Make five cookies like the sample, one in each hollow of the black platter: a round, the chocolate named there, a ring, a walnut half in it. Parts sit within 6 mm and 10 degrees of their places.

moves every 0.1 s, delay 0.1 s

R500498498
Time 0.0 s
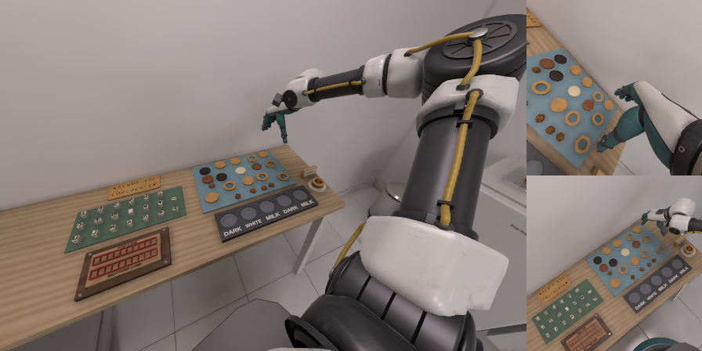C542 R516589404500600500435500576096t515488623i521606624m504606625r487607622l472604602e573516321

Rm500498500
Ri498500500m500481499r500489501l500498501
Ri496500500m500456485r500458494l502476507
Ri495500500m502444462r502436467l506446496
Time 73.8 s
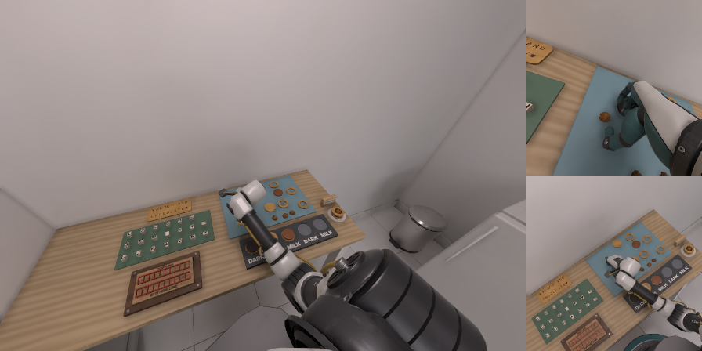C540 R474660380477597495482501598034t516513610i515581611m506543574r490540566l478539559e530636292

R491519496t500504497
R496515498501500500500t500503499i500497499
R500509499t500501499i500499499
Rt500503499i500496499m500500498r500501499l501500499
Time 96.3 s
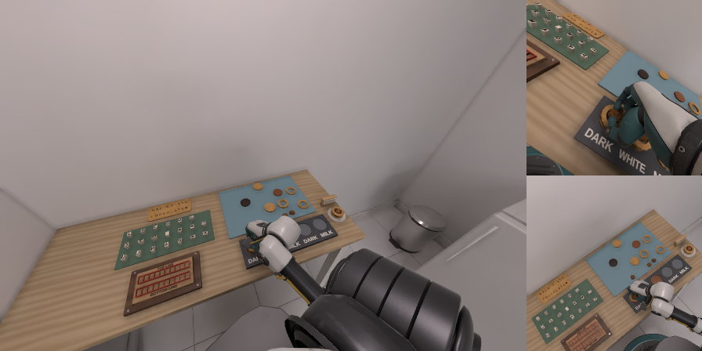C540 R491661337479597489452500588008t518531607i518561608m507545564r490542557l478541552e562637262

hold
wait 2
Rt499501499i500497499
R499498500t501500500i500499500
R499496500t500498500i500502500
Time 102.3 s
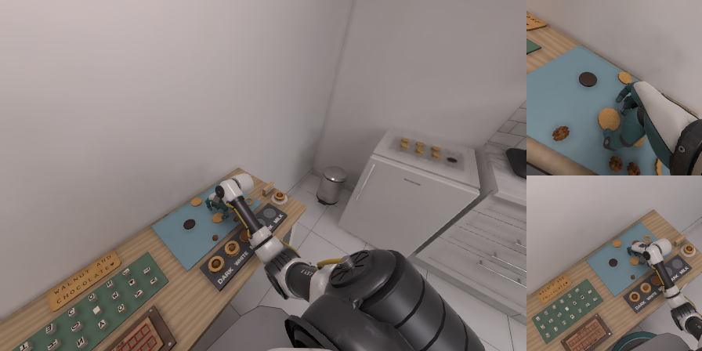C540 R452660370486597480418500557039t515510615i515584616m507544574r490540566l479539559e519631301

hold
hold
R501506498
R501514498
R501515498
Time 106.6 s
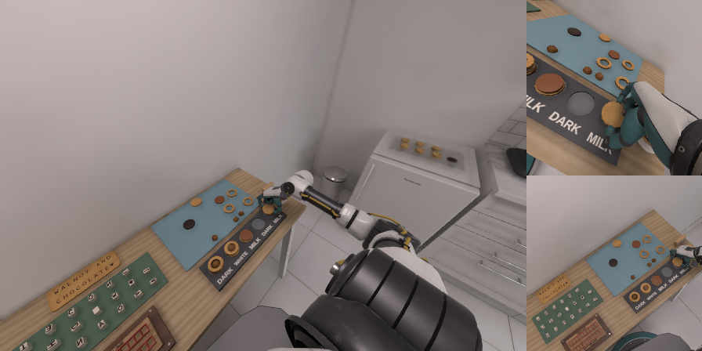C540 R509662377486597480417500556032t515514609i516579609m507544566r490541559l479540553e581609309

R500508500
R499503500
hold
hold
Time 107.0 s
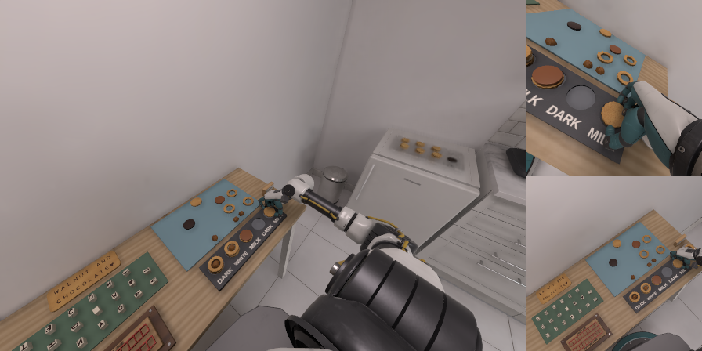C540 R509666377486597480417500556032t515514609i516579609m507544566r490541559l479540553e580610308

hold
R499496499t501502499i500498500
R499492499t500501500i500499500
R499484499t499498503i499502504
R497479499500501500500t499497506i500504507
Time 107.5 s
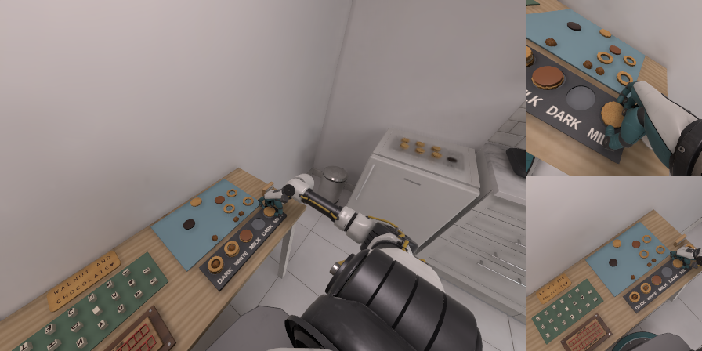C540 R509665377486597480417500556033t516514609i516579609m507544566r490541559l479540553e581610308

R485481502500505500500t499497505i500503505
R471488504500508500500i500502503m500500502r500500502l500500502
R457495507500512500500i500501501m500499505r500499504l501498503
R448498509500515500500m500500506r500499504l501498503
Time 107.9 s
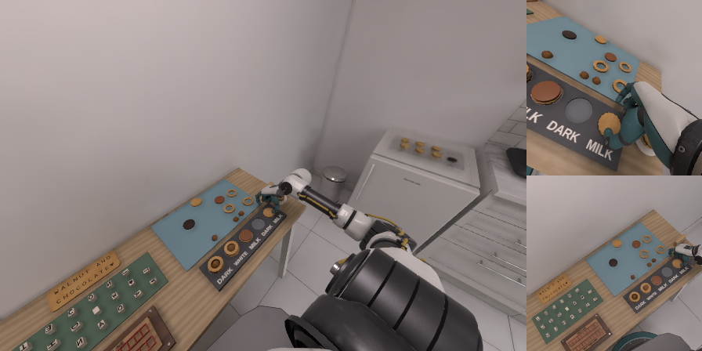C540 R501658379485597481422500563038t515510615i515583615m507544567r490541560l478540554e572616308

R443499509500516500500m500500505r500499504l501498503
R442498509500516499500m500500503r500500502l500500502
R443498509500516499500r500500502l500500502
R443499509501517500500m500500501r500500502
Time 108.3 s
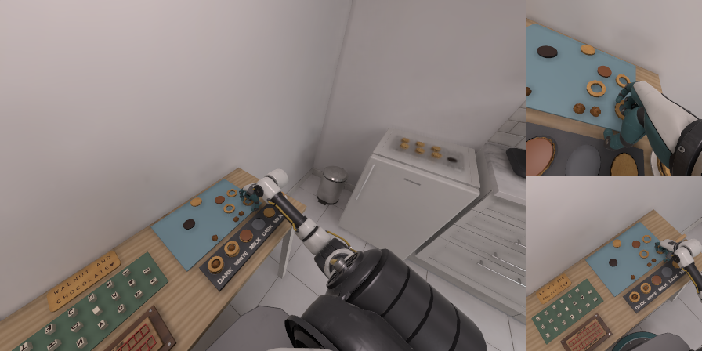C540 R479658383481597484438501578038t514510615i515584616m507543573r490540564l479538557e541630305

R443499509501517500500l500500501
R443499509501517499500l500501501
R442498509501516499500
R442499508501516500500t501499500
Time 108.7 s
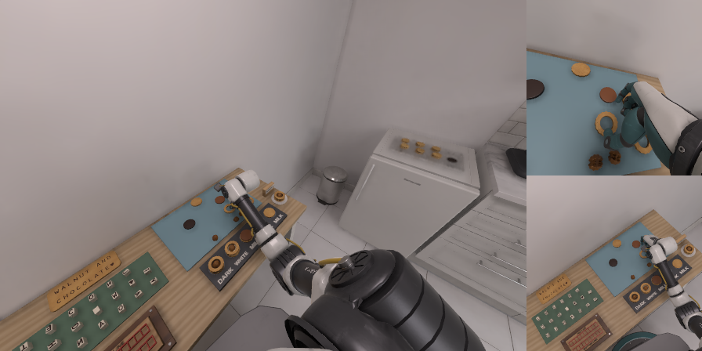C540 R456658387478597489458501591038t514510615i515584616m507544574r490540566l479539559e512629302

R444499508501516500500l500500501
R447499508501516500500
R452499508501514500500
R459501506501512500500
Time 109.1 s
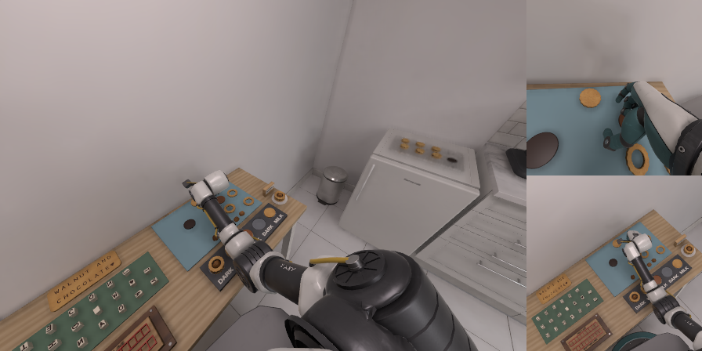C540 R433658391476597494479501598039t515510615i515584616m507544574r490540566l478539560e492618303

R471503504501509500500
R480503502500506500500
R490501501500503500500
hold
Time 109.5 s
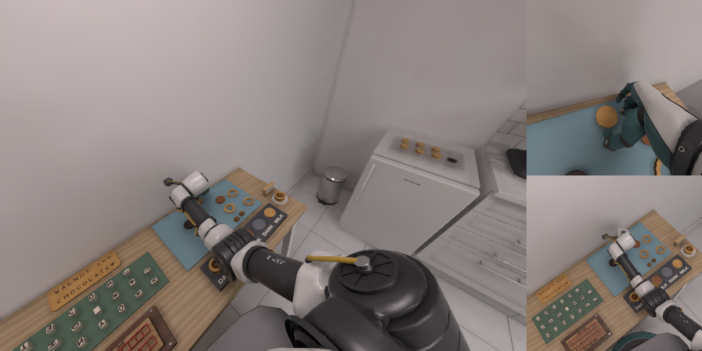C540 R423659393476597497490501599039t515510615i515584616m507544574r490540566l478539560e485611305

hold
hold
R501508498
R501516498501501500500
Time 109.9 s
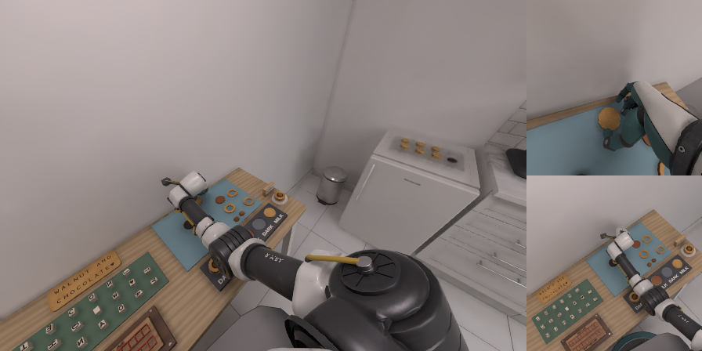C540 R422660393476597497490500600039t515510615i515584616m507544574r490540566l478539560e484610305

R501516498
R501510498
hold
hold
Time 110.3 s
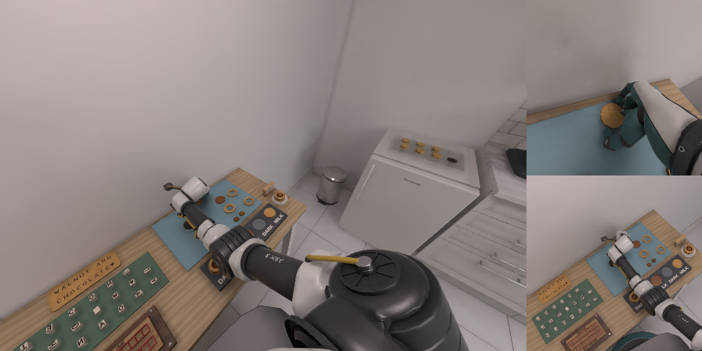C540 R422666393476597498491500600039t516509615i515584616m507544574r490540566l478539560e485611305

Rt499500500
R500500499
hold
hold
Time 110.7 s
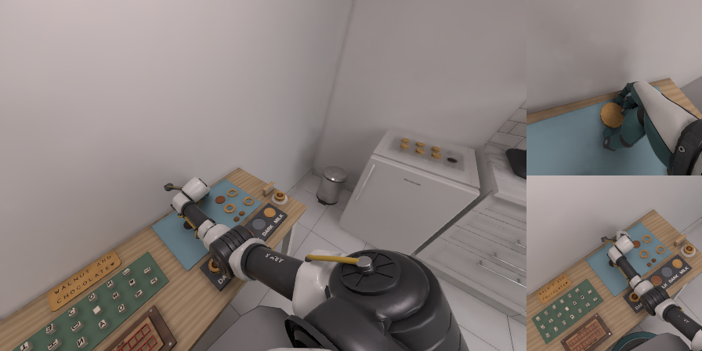C540 R422666393476597498491500600039t516510615i515584616m507544574r490540566l478539560e484610305

R500504499t500506493i500495493
R500508499500499500500
R500508499t500505494i500496493
R500504499t499500502i500500501
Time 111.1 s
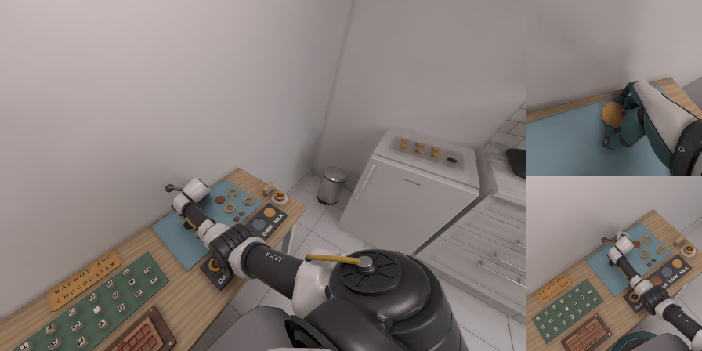C540 R422668393476597497490500600032t516515608i515580609m507544574r490540566l478539560e484609306

Rt499501503i500497502m500500498r500501498l501500498
R500501499t499502503m500500497r500500497l501500497
R500501498500500499500t500504499i501495498m500500497
R500499498t500504499m500500497r500500497l500500497
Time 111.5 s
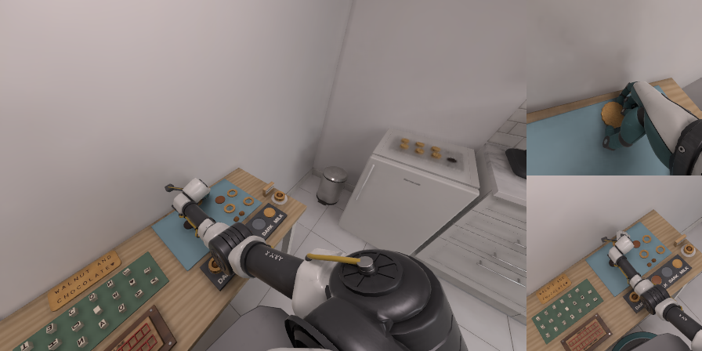C540 R422667393476597497491500600032t516514609i515579611m507544571r490540564l479539557e484609307

R500493498m500500497r500500497
R500486498
R500486498m500500497r500501498l500501498
hold
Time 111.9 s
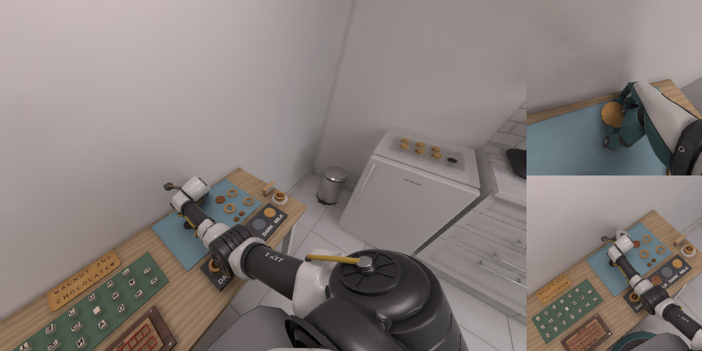C540 R422665393476597498491500600032t516514609i516579609m507544568r490540561l479539555e484610305

hold
Ri500497500m500501499r500501498l500501499
hold
R503494498
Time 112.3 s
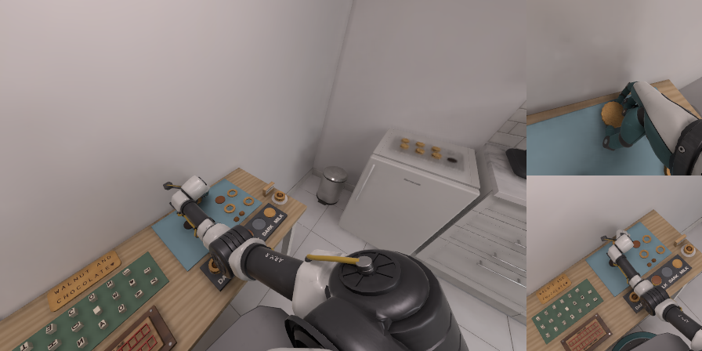C540 R422664393476597498490500600032t516514609i516579609m507544566r490541559l478541554e484610305

R508487495
R518483492500499500500
R528481488
R537485484500498500500
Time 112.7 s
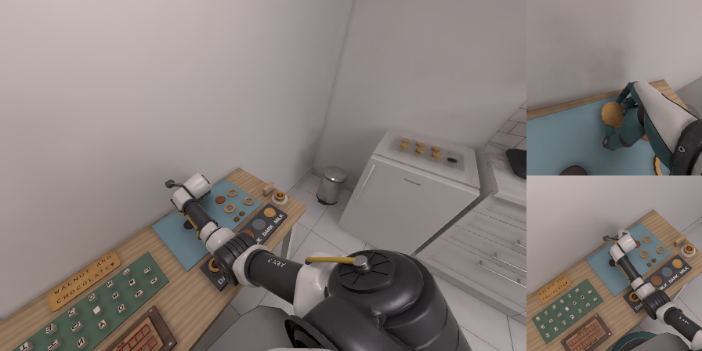C540 R427660391476597498490500599033t516514609i515579610m507545566r490542558l478541553e487615302

R545491480
R549497479500498500500
R551499478
R551499479500498499500
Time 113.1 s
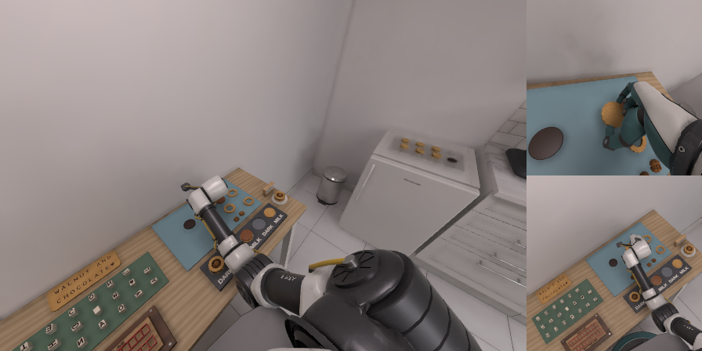C540 R445657383476597497488500599033t516514609i515579610m507545566r490542558l478541553e499627295

R551499479
R551499479500498500500
R551499478
R551498479500498500500
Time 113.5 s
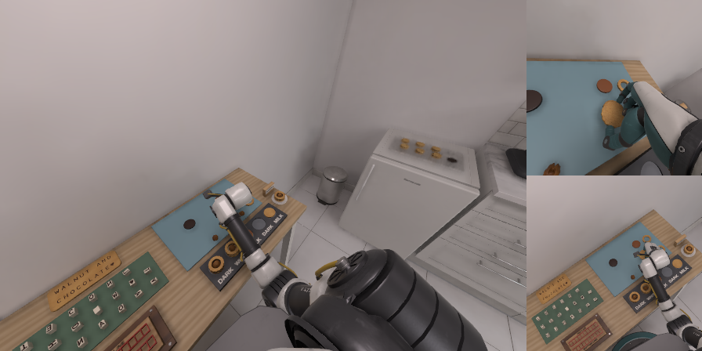C540 R469657374476597497485499599032t516514609i515579610m507545566r490542558l478541553e523638286

R549498480
R547499480499499500500
R542500482499499500500
R536503484500498500500
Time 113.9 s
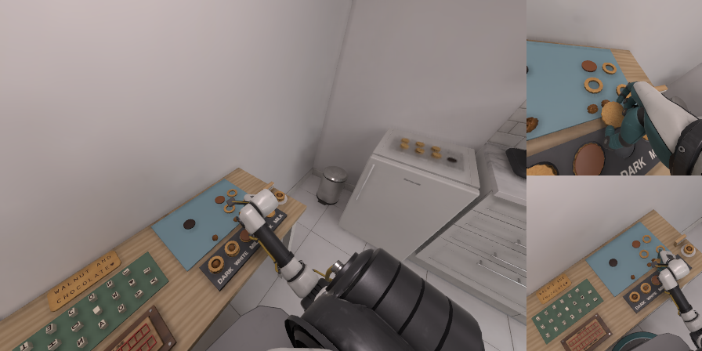C540 R488657367476597497484499599032t516514609i515579610m507545566r490542558l478541553e549638283

R529508487
R519513491
R510516495499499499500
R504515498
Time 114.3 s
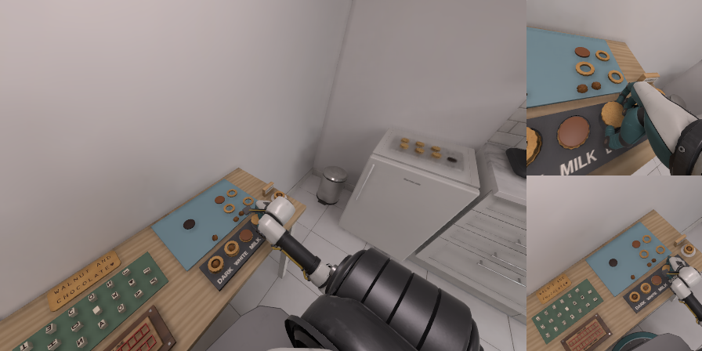C540 R496661363476597496482499598032t516514609i515579610m507545566r490542558l478541553e562635281

R500511500500500500500
R499506500
hold
hold
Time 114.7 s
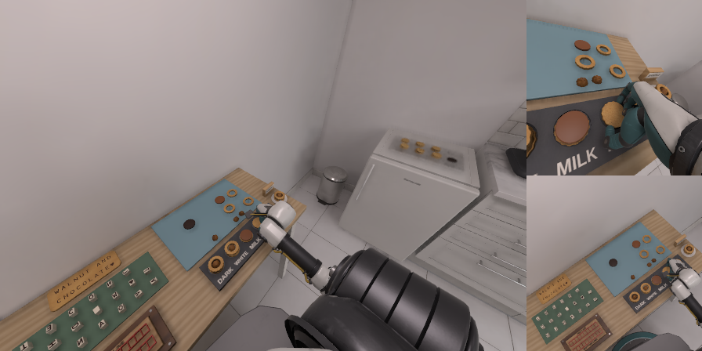C540 R497666363476597496482500598032t516514609i515579610m507545566r490542558l478541553e564635279

R499499499
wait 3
R499499500
hold
hold
R498496500t500503500i500497500
R498492500t500501500i500499500
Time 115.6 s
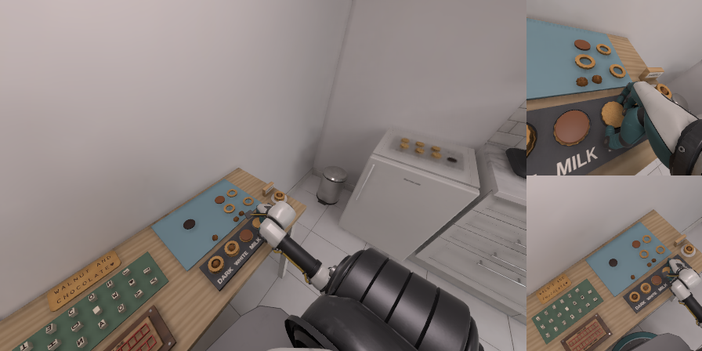C540 R497666363476597496482500598033t516514609i515579610m507545566r490542558l478541553e563635279

R499485500t500499502i500501502
R498479501t499497505i500503505
R489480507500499500500i500503505
R477485515500497500500t500498503i500502504m500500501r500500501l500500501
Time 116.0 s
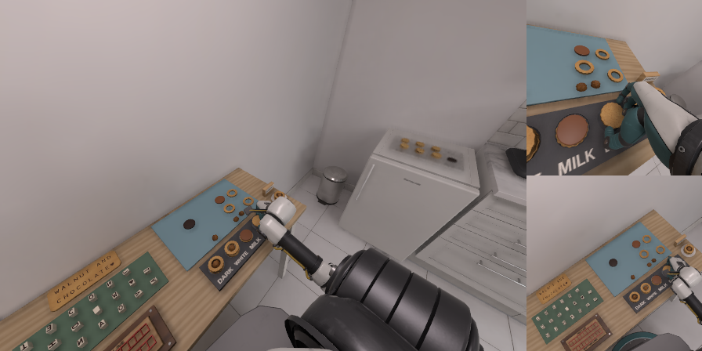C540 R497660364476597496482499598036t515512612i515582613m507545566r490542558l478541553e564634281

R466492522500496499500t501498502i500501502m500499504r500499504
R459496527500496499500t500499501m500499505l500500503
R455498529500496500500i500501500m500500505r500499504l501498505
R454498530500496500500m500500504r500500504
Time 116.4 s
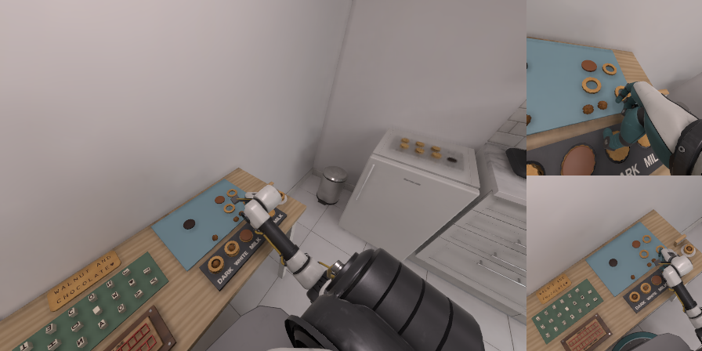C540 R481657374477597494476500597038t515510615i515583616m507544571r490540562l478540556e540637290

R455498530500496500500m500500503r500500502
R455498530501496500500r500500502l500500501
R457498529501496500500l500500501
R459499527501496500500
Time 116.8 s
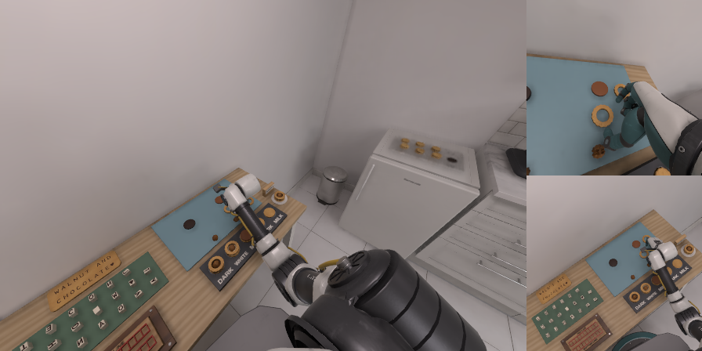C540 R464657385477597493471500596039t515510615i515584616m507544574r491540565l479539559e524634297

R465500523501496500500
R471502519501497500500
R479504514
R486505509500499500500
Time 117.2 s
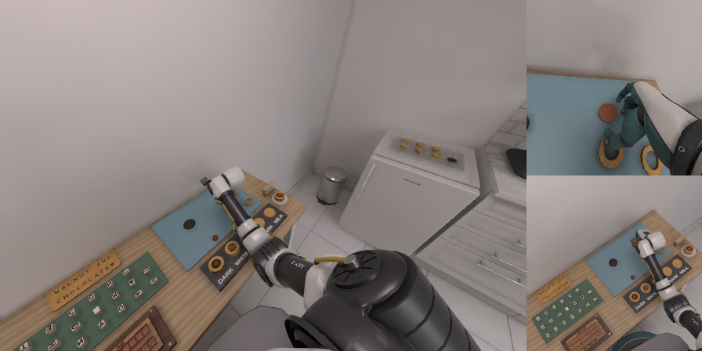C540 R451658395478597491466500594039t515510615i515584616m507544574r491540566l479539560e509626306

R493503504
hold
hold
hold
hold
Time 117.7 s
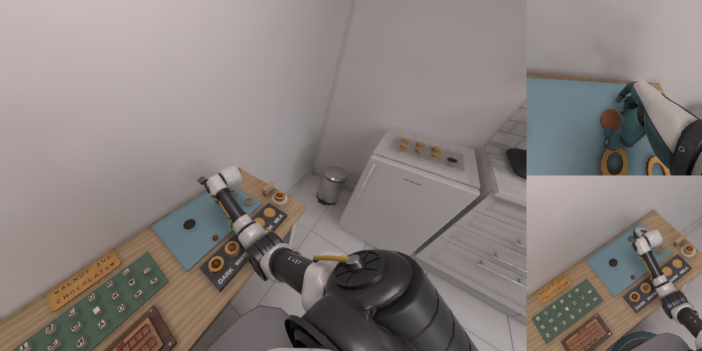C540 R448660397478597491465501594039t515510615i515584616m507544574r491540566l479539560e505623308

hold
hold
R501498498
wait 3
R500506498t500503496i500498497
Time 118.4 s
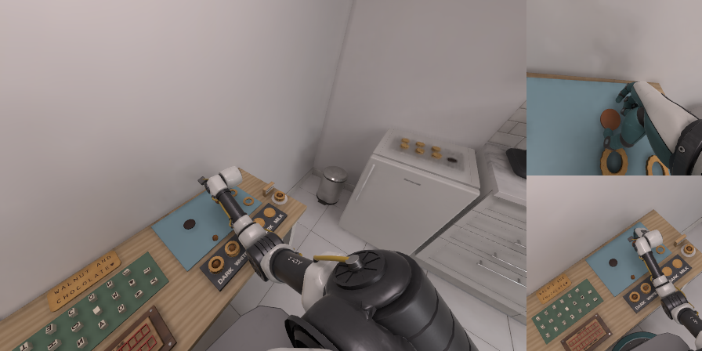C540 R448660396478597491465500594039t515510615i515584616m507544574r491540566l479539560e506623308

R500513498501500501500t500504500i500496500m500500499r499500499l500500499
R500514498t500501498i500497495m500500501r499500500l500501500
R501509498t500501500i500499500l500501500
R500504499t500503499i500497499m500500498r500500499l500500499
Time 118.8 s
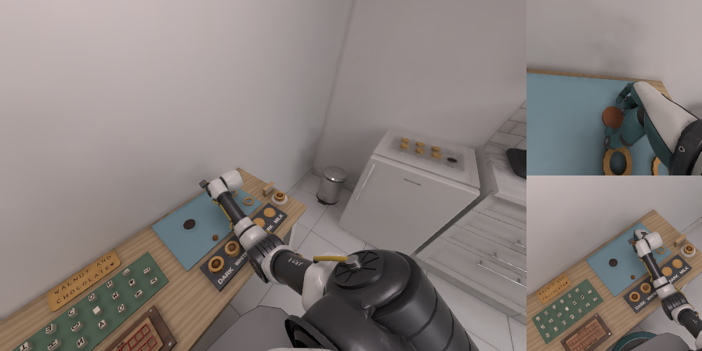C540 R448665396477597492465500594034t515513613i515580613m507544574r490540565l479539559e506624307

Rt500500499i500501500m499500500r500500501l500499500
Rt500502500i500497498m500500499r500500499l500500499
Rm500500497r500500497l501500497
R500498498t500499499i500501500m500500501r500500501l501500501
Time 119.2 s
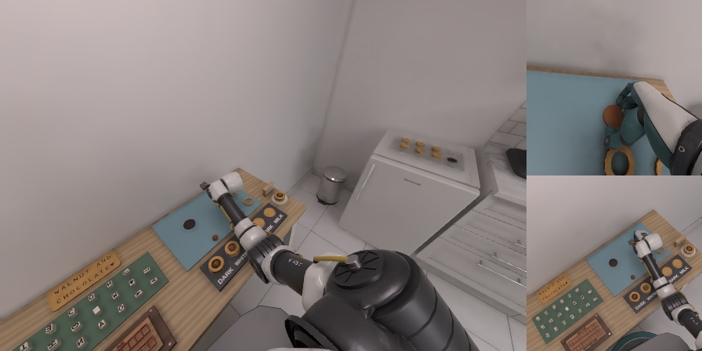C540 R448666396477597492465500594031t515515613i515578612m506544573r490540564l478539558e506624307

R500499498t501501495i501498496
R500502498t501502494
R500503498
R500503498t501504498i500498499
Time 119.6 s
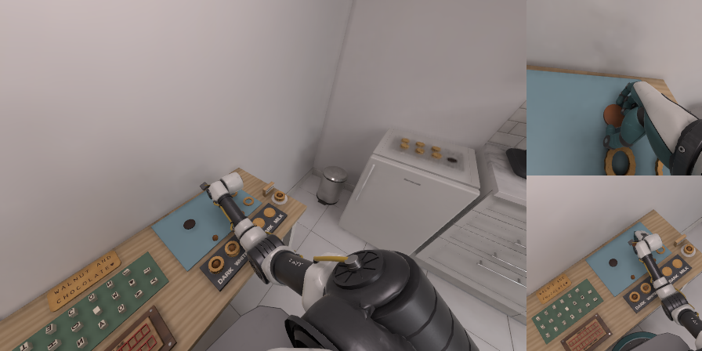C540 R448667396477597492465500594028t516517607i516576608m506544574r490540566l479539560e506624307

R500500499t501505500i501495500
Rt501505500
Rt500501499i500498499
R500496499t500504498i500496498m500500497r500500497l500500498
R500492499l500500497
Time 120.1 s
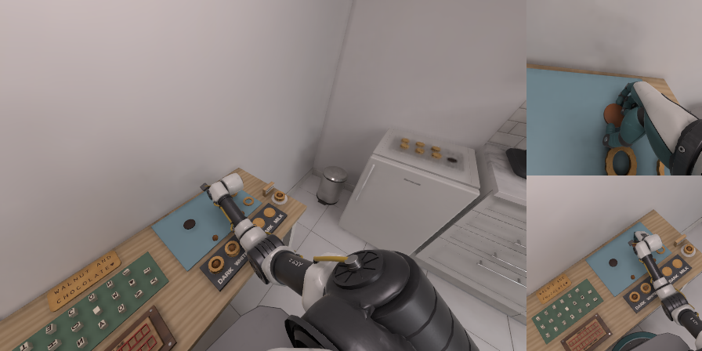C540 R448667396477597492465500594027t516518607i516575608m506544574r490540566l479539560e506624307

R500486499500500499500t500505499m500500497r500500497
R500486498m500500497r500500497l501500497
Rm500500497r500500497
R500496498i501494498m500500497l501501498
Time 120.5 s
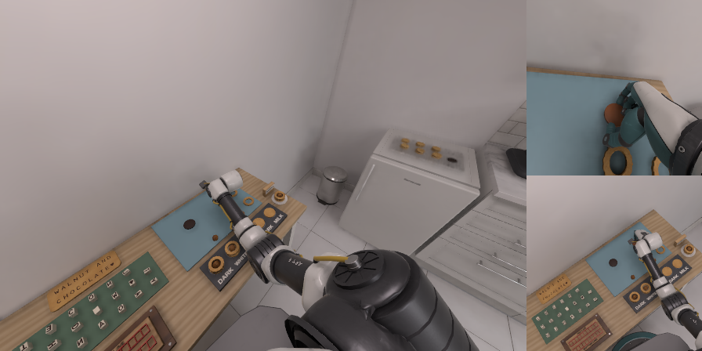C540 R448663396478597492465500594026t516518607i516576608m506544570r490540562l479539556e506624307

R500498499t500504499m500500497r500500497l500500498
hold
R501497499i501495499m500500497r500501498l500501498
R507492496
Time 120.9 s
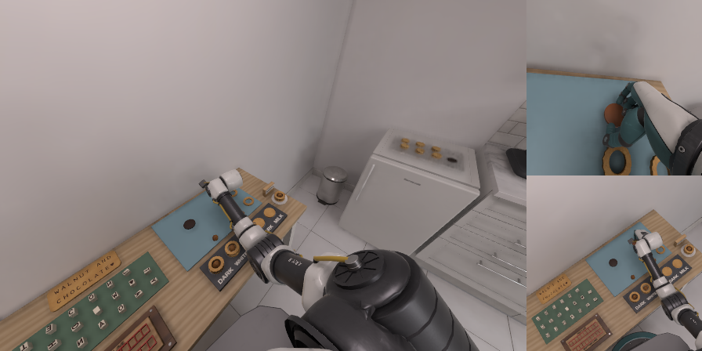C540 R449663396478597492465500594026t516518607i516576608m506544567r490540559l479539554e506624307

R515487493
R527486490500499500500m500501499r500501499l500501499
R537488488
R545492485500498500500
